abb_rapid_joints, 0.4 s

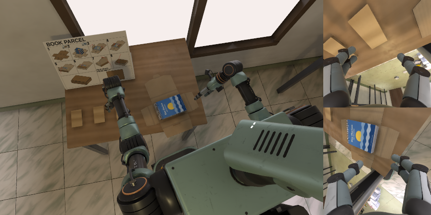R joints -2 16 103 46 -97 85, 404 -197 124, -1 50 -87, 23 -84 -49, 65, tips 0 -41 146, 12 40 147, -12 40 147. L joints 27 -3 62 -10 -103 42, 503 244 78, -24 14 -96, -74 -67 9, 95, tips 0 56 146, 12 -56 147, -12 -56 147. Torso joints 801. Base. Camera 116 178 1151, 29 -14 -95, -40 -92 2
T_ROB_R: MoveAbsJ [-2.1,15.9,102.7,46.4,-97.4,84.9], vmax, fine, tool0;
T_ROB_R: g_MoveTo 64.6;
T_ROB_R: Set_thumb [0.0,-41.4,145.7];
T_ROB_R: Set_index [11.5,40.3,146.8];
T_ROB_R: Set_middle [-11.5,40.3,146.8];
T_ROB_L: MoveAbsJ [27.1,-2.9,62.1,-10.5,-103.2,42.0], vmax, fine, tool0;
T_ROB_L: g_MoveTo 95.3;
T_ROB_L: Set_thumb [0.0,56.4,145.9];
T_ROB_L: Set_index [11.5,-56.3,147.1];
T_ROB_L: Set_middle [-11.5,-55.8,146.8];
Set_torso [801.1];
Set_base [0.0,0.0,0.0];

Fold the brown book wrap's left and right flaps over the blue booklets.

T_ROB_R: MoveAbsJ [6.4,12.6,85.6,44.6,-100.8,73.1], vmax, fine, tool0;
T_ROB_R: g_MoveTo 65.2;
T_ROB_R: Set_thumb [0.0,-41.1,145.6];
T_ROB_R: Set_index [11.5,40.6,146.8];
T_ROB_R: Set_middle [-11.5,40.6,146.8];
T_ROB_L: MoveAbsJ [24.0,-1.1,65.4,7.1,-106.2,51.0], vmax, fine, tool0;
T_ROB_L: g_MoveTo 74.4;
T_ROB_L: Set_thumb [0.0,48.0,146.0];
T_ROB_L: Set_index [11.5,-40.6,147.1];
T_ROB_L: Set_middle [-11.5,-44.3,146.8];
